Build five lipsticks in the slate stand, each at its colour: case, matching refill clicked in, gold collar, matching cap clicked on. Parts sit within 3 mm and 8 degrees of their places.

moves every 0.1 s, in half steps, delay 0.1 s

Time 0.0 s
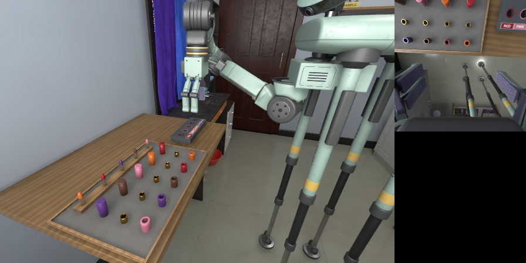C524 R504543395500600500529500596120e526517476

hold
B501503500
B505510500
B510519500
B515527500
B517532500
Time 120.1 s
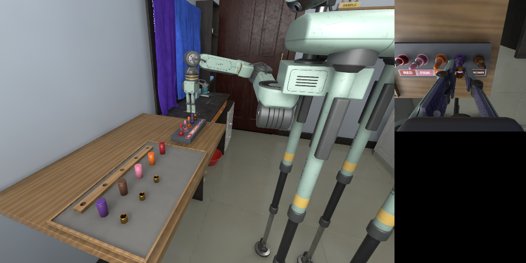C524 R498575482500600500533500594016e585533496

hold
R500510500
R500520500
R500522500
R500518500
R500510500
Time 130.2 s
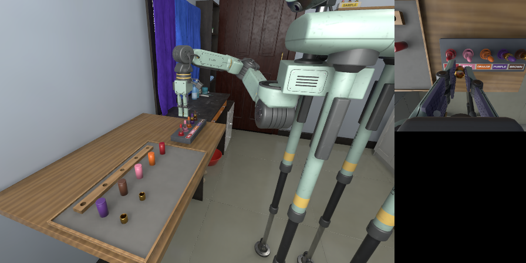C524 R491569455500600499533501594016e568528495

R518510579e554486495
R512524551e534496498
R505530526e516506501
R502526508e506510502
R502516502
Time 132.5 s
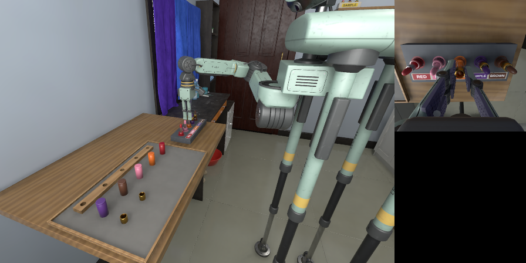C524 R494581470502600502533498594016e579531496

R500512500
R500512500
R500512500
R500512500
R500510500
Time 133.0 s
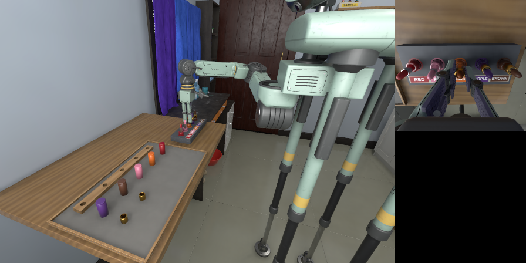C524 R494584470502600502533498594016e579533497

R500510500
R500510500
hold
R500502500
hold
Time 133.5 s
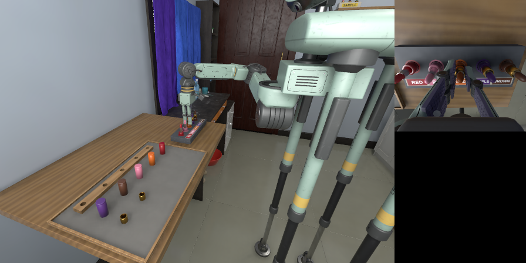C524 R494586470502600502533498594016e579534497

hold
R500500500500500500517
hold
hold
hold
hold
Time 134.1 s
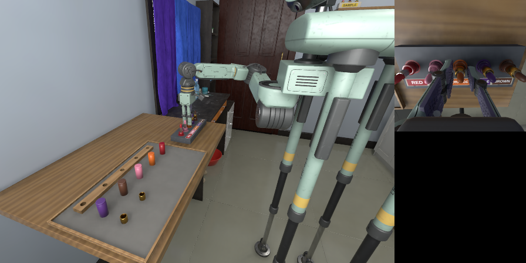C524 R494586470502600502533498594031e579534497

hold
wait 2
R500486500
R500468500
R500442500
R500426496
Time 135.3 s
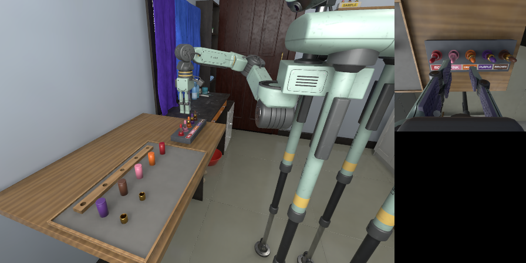C524 R491568460502600502533498594033e572523494

R475514399
R473516397
R473516401498500502500e416512488
R475516397e409518484
R475518399e411508474
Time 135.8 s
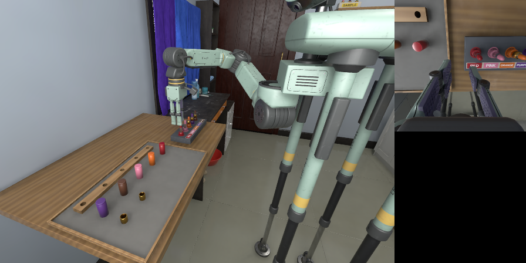C524 R484571432502600502533497594033e552519489

R475518399e403518467
R473518397498500502500e404520461
R473520399
R475518399
R475518399
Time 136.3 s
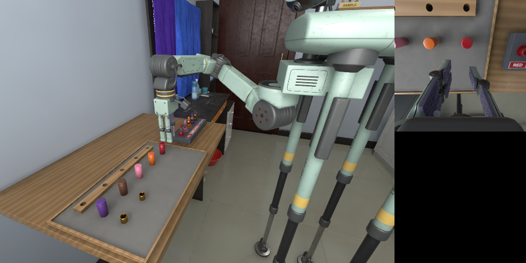C524 R477577402501600501533498594033e522521475

R473520399e415524436
R473520401498500502500e419536436
R475520399
R475520401
R475522401498498502500
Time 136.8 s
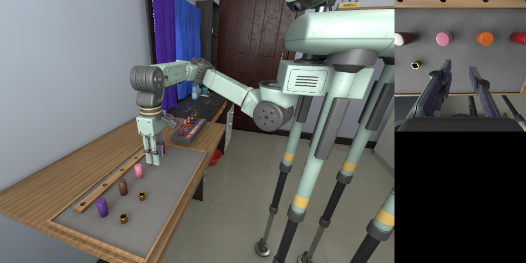C524 R471582377501600501533499594033e505525460

R476524411
R480522423
R485522445
R490520467
R495512488
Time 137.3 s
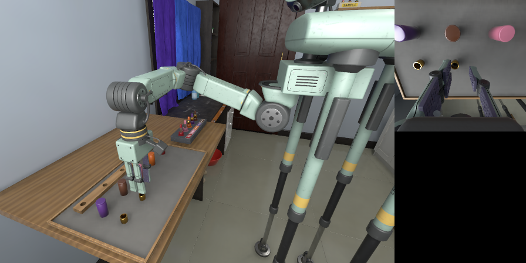C524 R465588354501600501532499595033e493528440

hold
hold
hold
R500512500
R500526500
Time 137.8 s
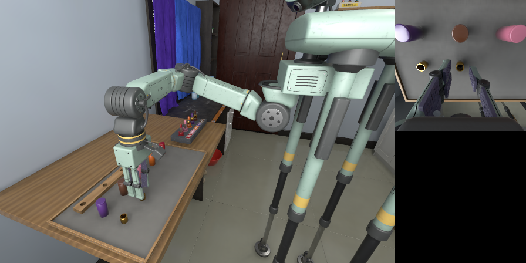C524 R465589352500600500532500595033e492529439

R500532500
R500528500
R500516500
hold
hold
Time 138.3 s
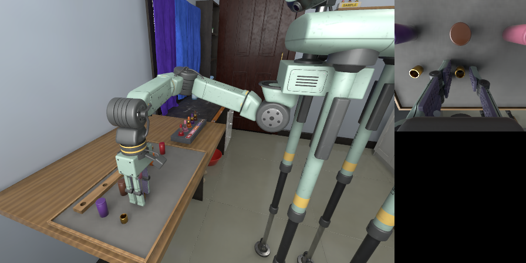C524 R465596352500600500532500595033e491532439

R500500500500500500477
hold
hold
hold
hold
hold
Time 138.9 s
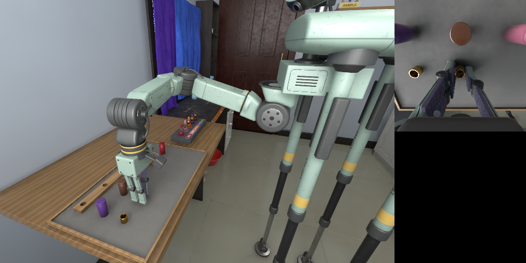C524 R465596352500600500532500595016e491532439

hold
R500500500500500500494
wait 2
R500496502
R500484504
R504472510
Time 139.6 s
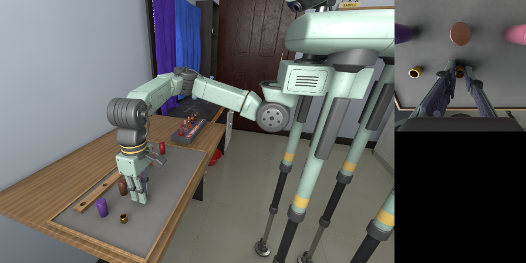C524 R465595353500600500532500595016e492531439

R510466539
R517466571
R522470591
R525474599
R525476603
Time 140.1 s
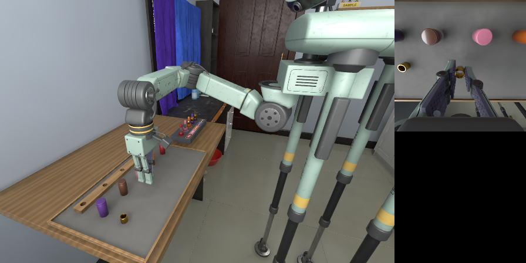C524 R468587366500600500532501595016e499528452

R527476607
R527476605
R525476605
R525478607
R527478607
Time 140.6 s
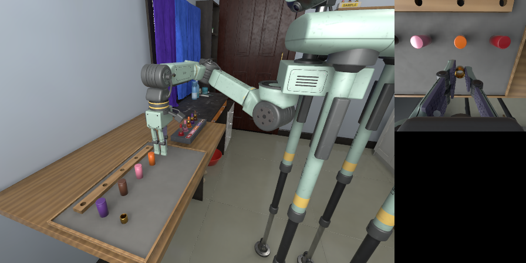C524 R475580397500600500532501595016e522528478

R527478607
R527480605
R525480605e588510544
R525480605e590504536
R527482607e601482527
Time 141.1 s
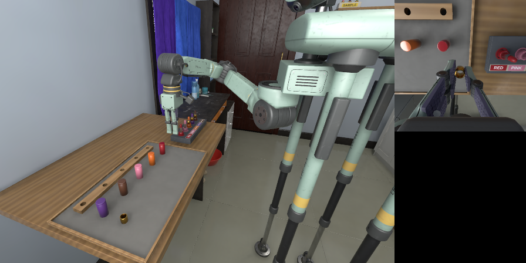C524 R482575423500600500532501595016e541530490

R527484607e599484521
R525486605e585498516
R523492597e580486506
R518504577e564484501
R514514551
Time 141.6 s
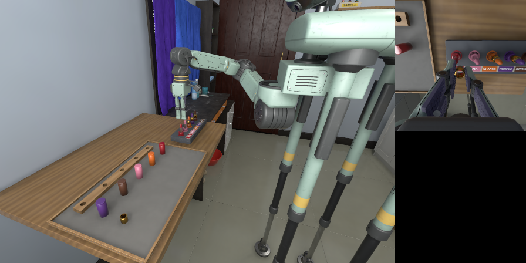C524 R489571452500600500532500595016e566528495

R505522526
R502522508
R500512500500500500500
hold
hold
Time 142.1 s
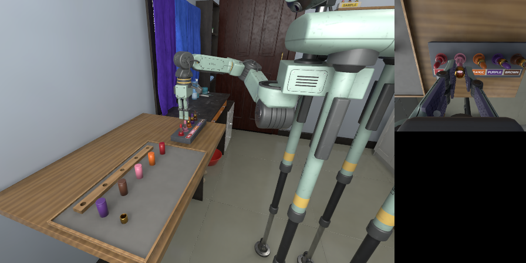C524 R490575459500600500532500595016e571529496

hold
R500508500
R500518500
R500520500
R500518500
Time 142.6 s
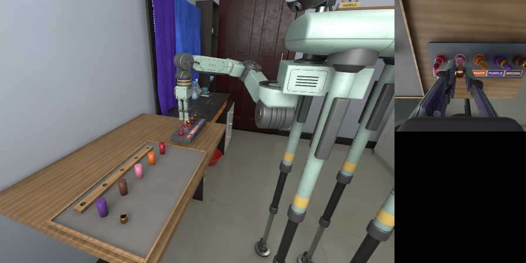C524 R490577459500600500532500595016e571531496

R500510500
hold
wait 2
R500502500
R500504500498500498500
R500508500
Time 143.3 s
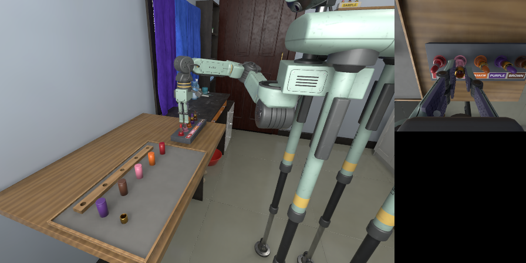C524 R490579459500600500532500595016e571532496

R500510500
R500510500
R500510500
R500512500
R500512500
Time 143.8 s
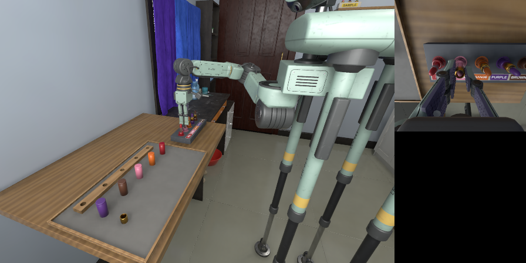C524 R490582459501600499532501595016e571534497

R500512500
R500510500
R500510500
R500512500
R500510500
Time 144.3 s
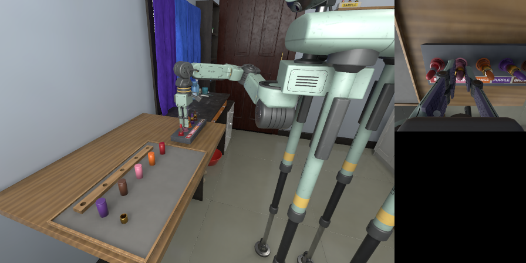C524 R490585459501600499532501595016e571535497

hold
hold
hold
R500500500500500500517
hold
hold
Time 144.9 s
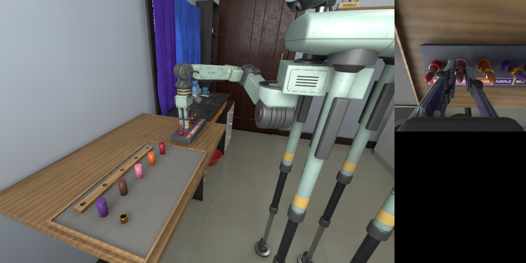C524 R490586459501600499533501595016e571535497

hold
hold
hold
hold
hold
R500484500
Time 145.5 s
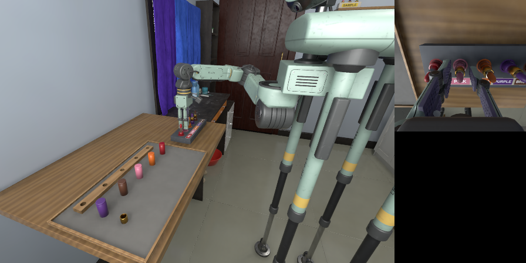C524 R490586459501600499533501595033e571535497

R500464500
R500438500
R498422496
R492432468
R483454435e459456484
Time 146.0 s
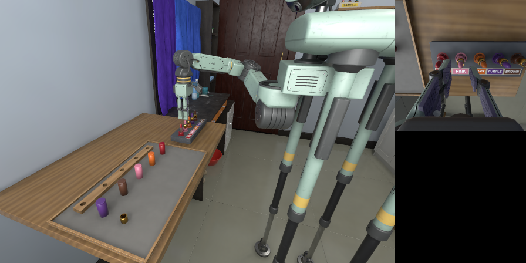C524 R490572458501600499533501595033e571530496

R474480409
R473500397
R473512393
R473514397
R471514392e409496470
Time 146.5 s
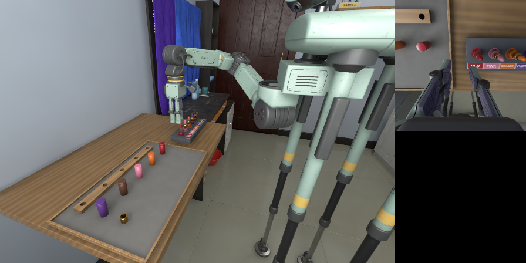C524 R483570429501600499533500595033e549520489

R471516394500500502500e403510467
R471518392
R471518392
R471516392e403520445
R471518394e405526439
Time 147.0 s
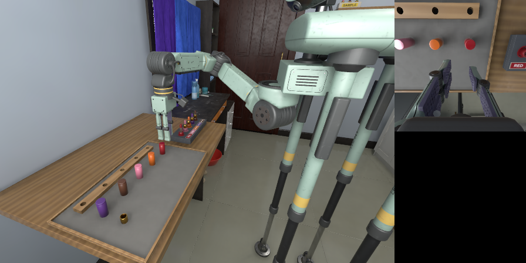C524 R476574403501600500533500595033e529519479

R471520394e415510430
R473518397
R473516395
R471518394
R471520396500500502500
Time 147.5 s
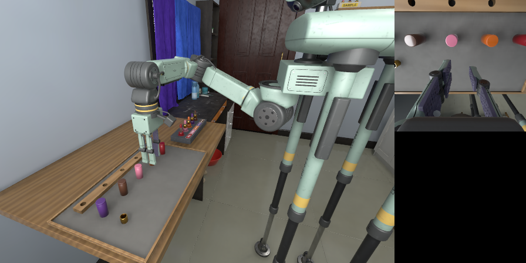C524 R468579370501600500533500595033e502522454

R473520399
R473520395
R471522398
R473522405
R476524415
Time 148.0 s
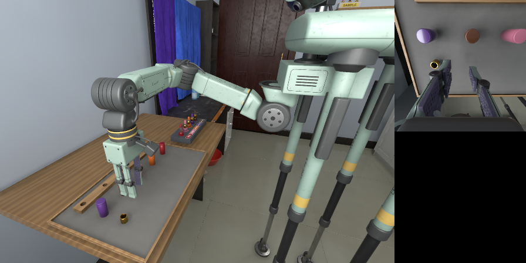C524 R461584345501600500533499595033e492525433

R483524439
R488522467
R493514488
hold
hold
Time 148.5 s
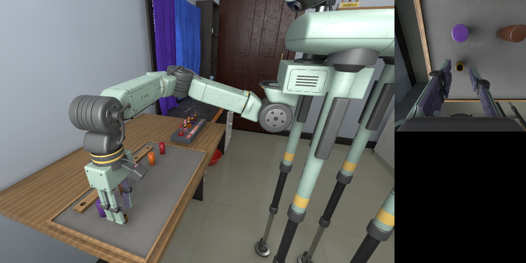C524 R458590333501600500533500595033e487529419

hold
R500512500
R500524500
R498530500
R500528502
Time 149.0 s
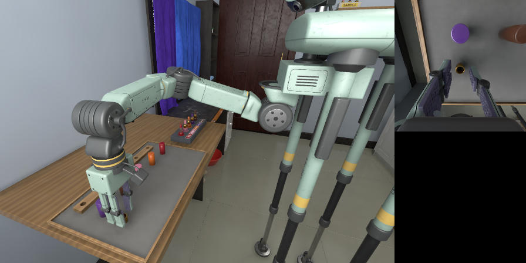C524 R458593333500600500533500595033e487530419

R500516500
R500504500
hold
hold
R500500500500500500477
hold
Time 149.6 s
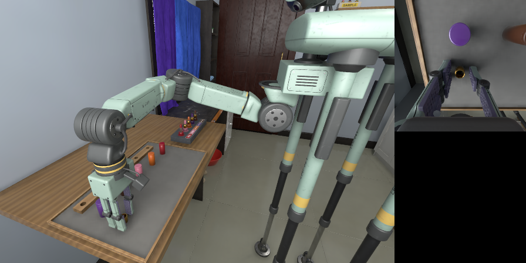C524 R458596334500600500533500595033e487532420

hold
hold
hold
hold
hold
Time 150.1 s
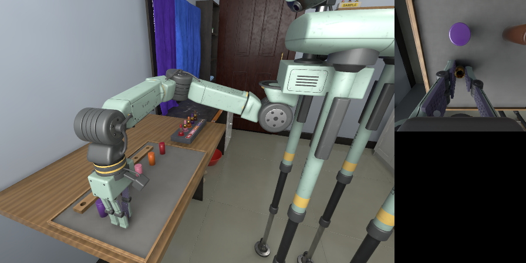C524 R458596334500600500533500595016e487532420

R500500500500500500494
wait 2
R500498500
R500486502
R502472508
R508466536
R517468567
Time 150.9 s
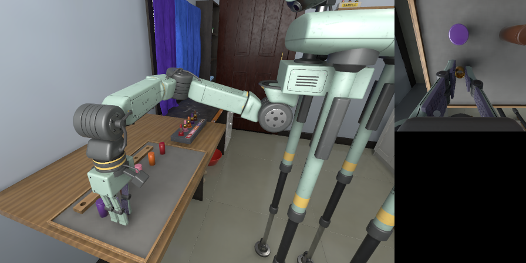C524 R458593334500600500533500595016e487530420

R522472589
R525474597
R527476603
R525478601
R525480601e554482587
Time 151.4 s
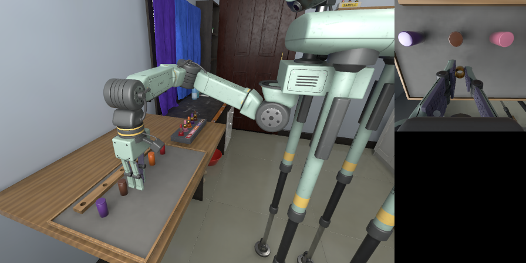C524 R465584360500600499533501595016e498525448

R525478601e558486583
R525478601
R525480603
R527480605
R527480603
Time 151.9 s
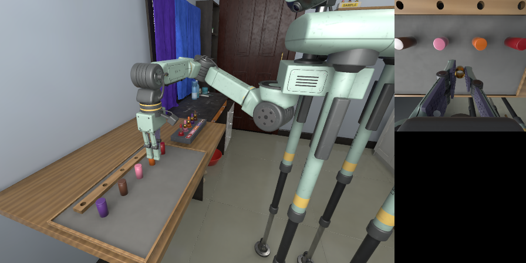C524 R471579388500600499533501595016e515523471

R525480603
R525482601
R525482603
R525484601
R525484603e582510540
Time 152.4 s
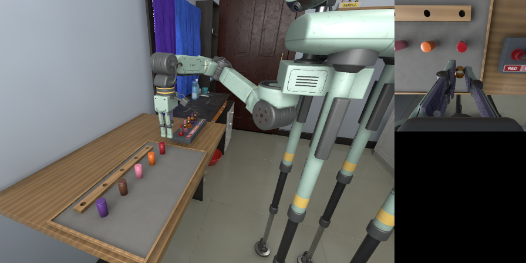C524 R478574414500600499533501595016e533526484

R525486601
R525490601
R522496593e575502520
R517506571e564484509
R512514547e546490506
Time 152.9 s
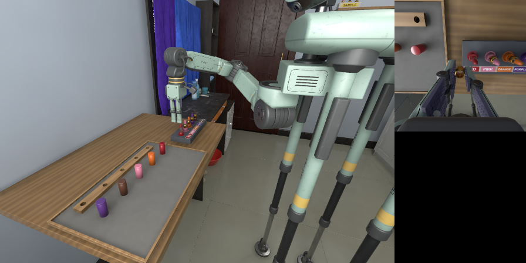C524 R485571443500600499533500595016e559528494

R505520522
R502520506
R498512500
hold
hold
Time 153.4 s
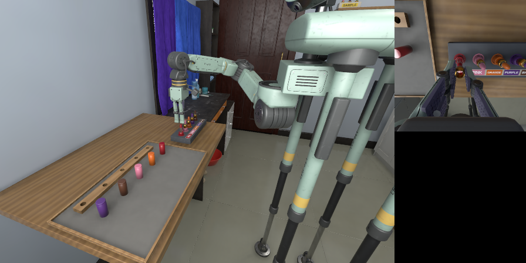C524 R486575447500600500533500595016e561529495

hold
R500508498
R502518498
R502520500
R500518500
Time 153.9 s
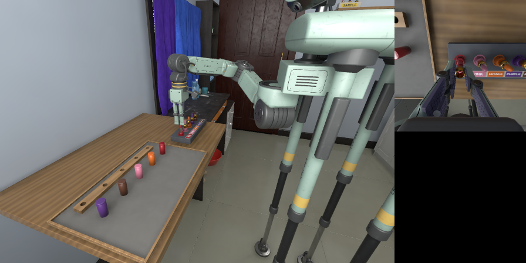C524 R486578447500600500533500595016e561530495

hold
hold
hold
hold
R500502500502500500500
R500504500504500500500
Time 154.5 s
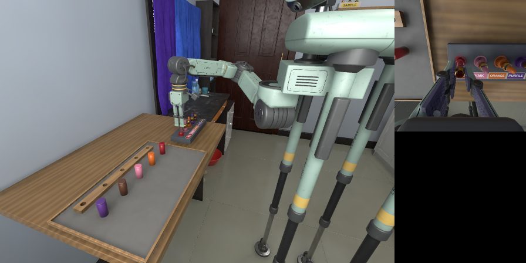C524 R486579447500600500533500595016e561531495

R500508500
R500510500
R500510500
R500512500
R500512500
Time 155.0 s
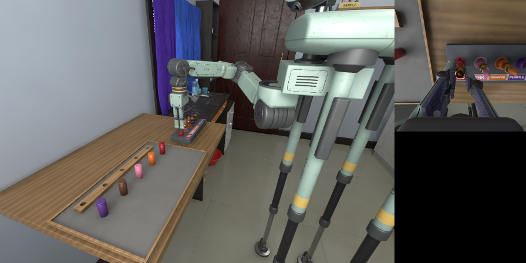C524 R486582447500600502533498595016e561531495

R500512500
R500510500
R500510500
R500512500
R500512500
